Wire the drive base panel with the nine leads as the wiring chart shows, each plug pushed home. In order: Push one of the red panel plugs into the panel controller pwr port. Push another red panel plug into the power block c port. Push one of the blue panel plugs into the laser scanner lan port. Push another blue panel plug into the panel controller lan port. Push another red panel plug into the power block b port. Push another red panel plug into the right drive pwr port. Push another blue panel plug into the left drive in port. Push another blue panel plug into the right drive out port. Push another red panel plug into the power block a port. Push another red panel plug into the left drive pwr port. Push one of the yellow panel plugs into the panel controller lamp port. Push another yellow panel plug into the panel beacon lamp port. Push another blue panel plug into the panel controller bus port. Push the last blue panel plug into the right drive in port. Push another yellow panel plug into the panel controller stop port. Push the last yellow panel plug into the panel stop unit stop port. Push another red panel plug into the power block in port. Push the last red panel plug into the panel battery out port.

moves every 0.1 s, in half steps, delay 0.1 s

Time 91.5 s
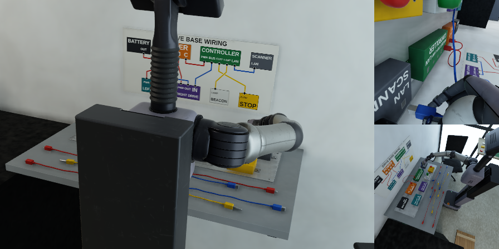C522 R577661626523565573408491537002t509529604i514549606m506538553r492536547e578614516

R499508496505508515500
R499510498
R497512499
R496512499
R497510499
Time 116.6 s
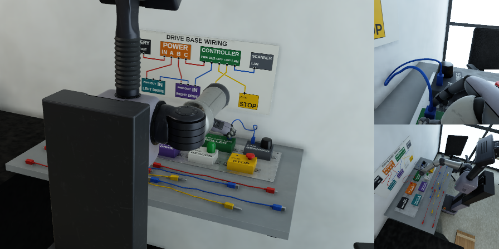C522 R553665635540571558586493450011t513522604i513556605m505537559r492534553e527600558

R473492465501504497500m500500502
R460476448501508497500t500498500i500503500m500500502r500500501
R446456426502516499500i500503500e519448489
R438442405500526500500i500502500e520440484
R444436386500538500500e521442482
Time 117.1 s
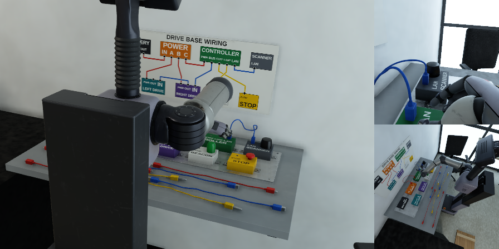C522 R545661624545570556582493444014t513520605i513559605m505536562r492534555e531592556

R457438375500546500500t500499500e517440481
R487452364499550498500e511430477
R519468357499554498500e511426473
R548482349499556498500e525432463
R568492348499556498500e547450453
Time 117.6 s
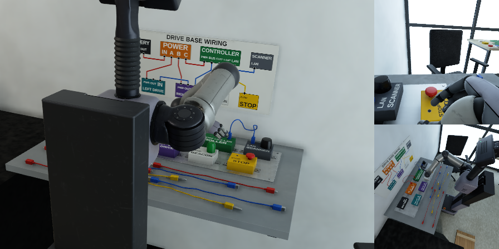C522 R543652601559569542563493423015t513520605i513559605m505536562r492534555e533582553

R582500351500556500500e558466449
R594506360500556500500e558470447
R606514370500556500500e561482444
R618518379499556498500
R625524387499556498500
